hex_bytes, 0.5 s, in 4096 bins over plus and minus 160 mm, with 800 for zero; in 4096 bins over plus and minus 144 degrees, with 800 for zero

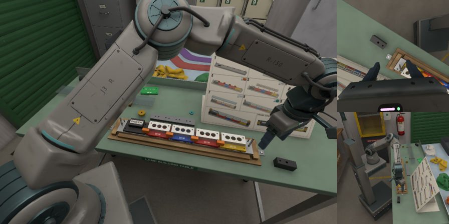R 331 407 288, 0 100 0, -92 0 -40, 74. Base. Camera 509, 1 71 71, 100 -1 0

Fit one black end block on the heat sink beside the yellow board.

A4E5D89E08007FD9DE52F800800800
